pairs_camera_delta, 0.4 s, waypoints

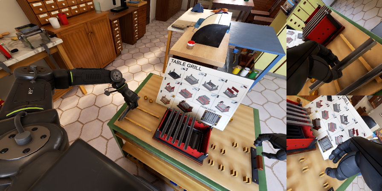R 414 186 403, -1 57 82, -10 -81 57, 18, tips 13 24 104, 20 55 106, 6 55 106, -8 34 55, -18 33 49. L -70 65 681, 1 66 75, -87 -37 33, 10, tips 12 -28 105, 20 -51 105, 6 -51 105, -8 -34 50, -18 -34 45. Base. Head 29 49. Camera 640, 0 -66 -75

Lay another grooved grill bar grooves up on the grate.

R: position x=+0 y=+0 z=+0 thumb thumb_x=+0 thumb_y=+0 thumb_z=+0 middle middle_x=+0 middle_y=-1 middle_z=+0 ring ring_x=+0 ring_y=+0 ring_z=-1 little little_x=+0 little_y=+0 little_z=-1 | L: position x=+19 y=-39 z=-60 rotation rx=-0.2 ry=+0.0 rz=+0.0 grip=-10 thumb thumb_x=+1 thumb_y=-10 thumb_z=-3 index index_x=-1 index_y=+6 index_z=-2 middle middle_x=+0 middle_y=+5 middle_z=-2 ring ring_x=-1 ring_y=-1 ring_z=-2 little little_x=+0 little_y=-1 little_z=-2 | base forward=+0 left=+0 turn_left=+0.0
